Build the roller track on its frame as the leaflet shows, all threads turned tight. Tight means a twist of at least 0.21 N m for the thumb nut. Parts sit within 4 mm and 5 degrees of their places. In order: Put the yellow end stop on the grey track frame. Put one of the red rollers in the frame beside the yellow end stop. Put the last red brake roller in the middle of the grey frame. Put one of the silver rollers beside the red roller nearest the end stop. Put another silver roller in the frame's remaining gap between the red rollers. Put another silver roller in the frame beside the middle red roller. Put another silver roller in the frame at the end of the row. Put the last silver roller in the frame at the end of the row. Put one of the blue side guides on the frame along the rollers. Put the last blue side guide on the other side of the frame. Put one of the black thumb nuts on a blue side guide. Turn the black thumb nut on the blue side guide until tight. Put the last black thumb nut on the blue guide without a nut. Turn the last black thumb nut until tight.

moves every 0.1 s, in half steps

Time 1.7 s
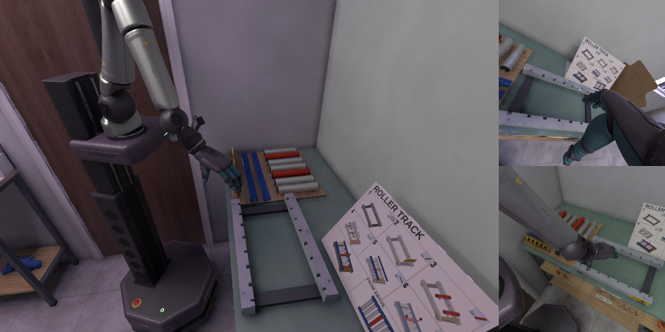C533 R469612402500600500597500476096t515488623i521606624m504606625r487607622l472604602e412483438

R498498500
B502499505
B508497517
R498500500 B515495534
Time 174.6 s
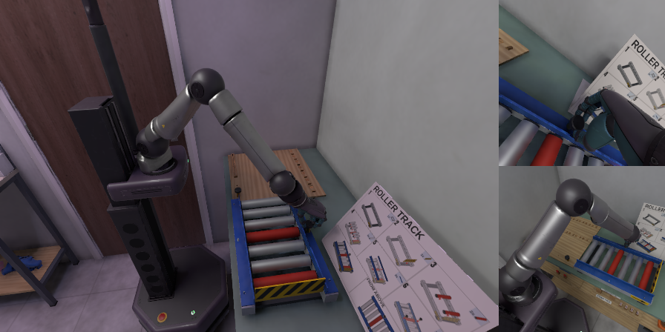C533 R543657399500600501600500503022t512526624i524564626m505562624r490540559l479540553e463541423

R493500506500598500500t506518495i498488496m500496498r500501498l500501498
R495502506500584500500t506516496i498488497m500496499r500501499
R497502505500578500500i497487496r500501499l500501499
R498500507498578499500t506519495i497485495m500494498r499501499
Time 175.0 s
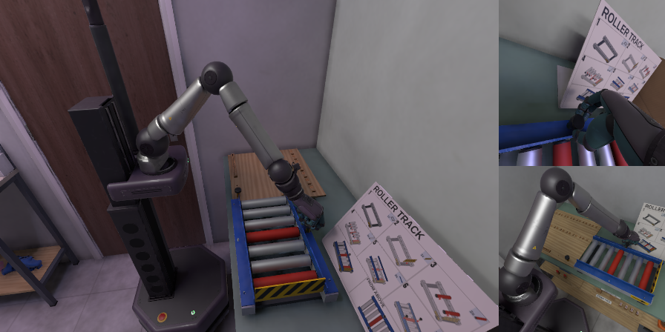C533 R542657399500600501588501453023t514526624i525565626m506562624r490542557l478542551e469542447

R500498506498578499500t506523493i497483494m500493497r499501499
R500498508498578499500t506527491i497482494m500492497r500501499
R502496508498584501500t506529490i496481493m500491496
R502496508498590501500r500501500
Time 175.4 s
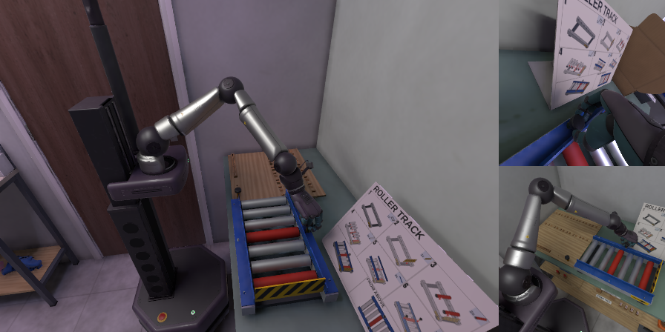C533 R542657399500600502559501419022t513526624i525565626m506562624r490543556l478542551e475563480

R504496507498600501500t507529490e511680588
R504496507498612501500
R504498507496624501500t508526491i498482494m500492497
R504498507496632501500t508525492i498483494m500493497
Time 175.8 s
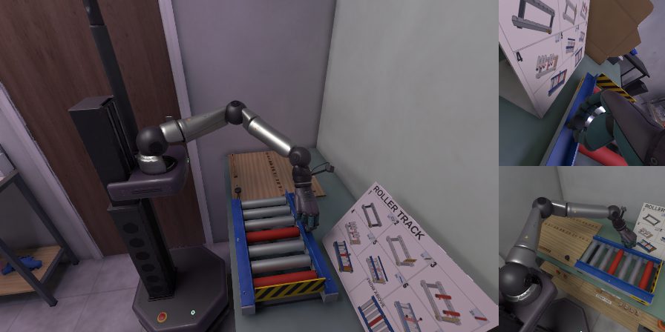C533 R542657400500600502503502400023t512526624i524565626m505562624r490543556l478542551e478589489

R504498505496612501500t506516496i498489497m500495498
R505498503498534499500t502504499i499497499m500498499e512526478
R505498503499454498500t500498500i499501500m500501500
R504496501499398498500t501496500i499503500m500503500
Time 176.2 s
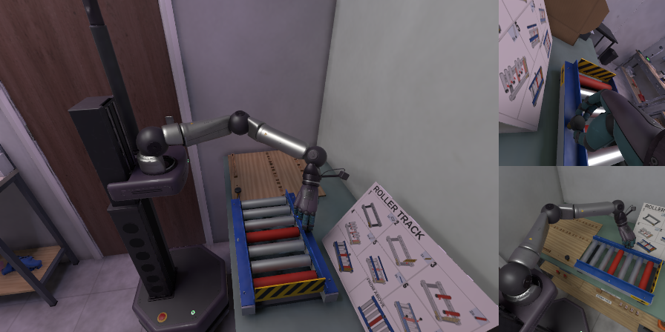C533 R542657400500600500471500404025t511525624i524566626m505564624r490543556l478542551e480595484

R503494503499378498500t502494500i499507500m500506500r500499501l500500501
R501496502498382499500t502495500i500507499m501507500r500498503l501498503e473388520
R496496501496390499500t502499500i500504499m502507500r500498506l501497504
R493498498496400499500t502501501m501504501l500499504
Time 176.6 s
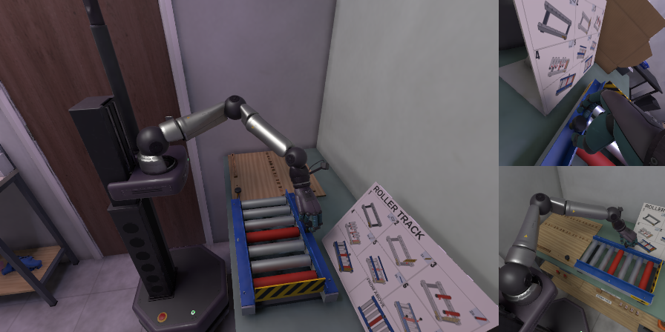C533 R543657400500600502536501407038t513520624i523573625m506572625r490541559l478540554e476578489

R495498497498410499500i500499500m500501500l500500503
R495500497498416501500m500499500r500500502l500500503e479340348
R498498499498420501500r500500502
R498496501498420501500r500500502
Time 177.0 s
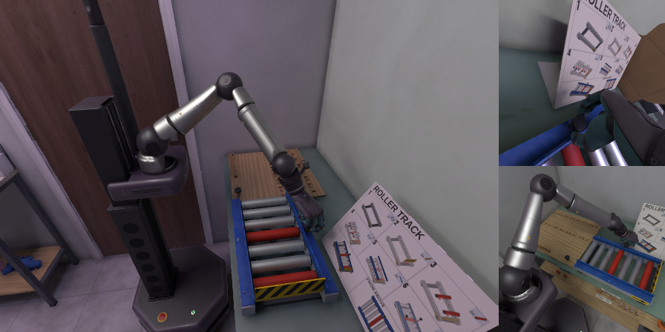C533 R542658400499600501576501435037t515521625i523572625m506573625r490541563l478540558e473551467

R500492500499420498500r500500502l501500501e450410290
R502490501499418498500r500500502e454446318
R502490501499410498500l501500501e466478354
R503494503501392498500e483506384
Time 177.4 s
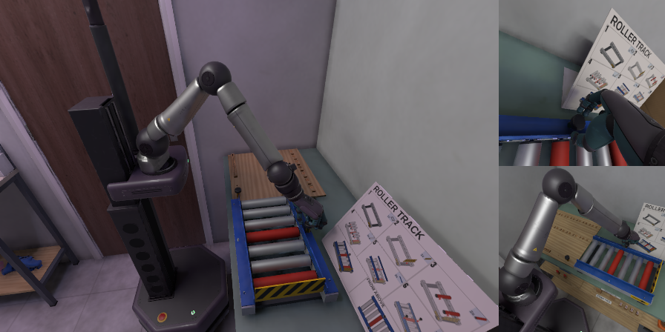C533 R542656400499600500597501476037t515521625i523572625m506573625r490541566l479540559e466540436

R502498501501376498500
R501500502501366498500
R496502501502362499500
R494504502502360501500
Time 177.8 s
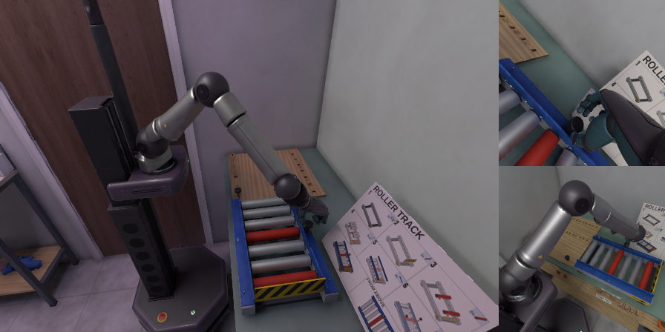C533 R544656400501600499589500546038t515520625i523572625m506573625r490541566l479540559e466545421

R492506502502360501500t500502499i500491500m500491500e543604448
R492506500501360502500t500510498i500497499m500497499
R490506503501376502500t502524494i499492498m500492497r500500498l500500498
R490504501501418504500t503536487i498488496m499488495r500500497
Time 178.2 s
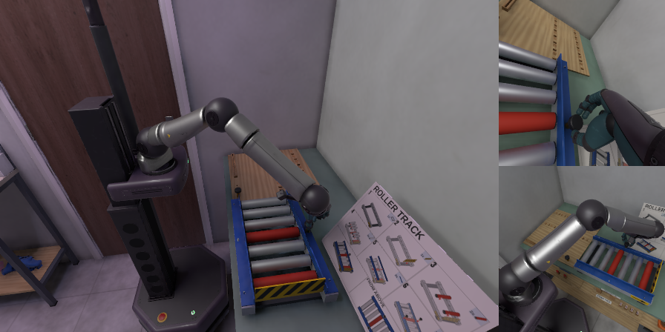C533 R544656400501600500532500595027t516526624i523568624m506567624r490541565l479540559e473562413

R491502505501458504500t504539482i498483494m499485493r500500497l500500497
Rt505537483i498480493m499489495r500500497
R493502506t506538482i498477492m500485494r500500497l501501498
Rr500500497l501501498
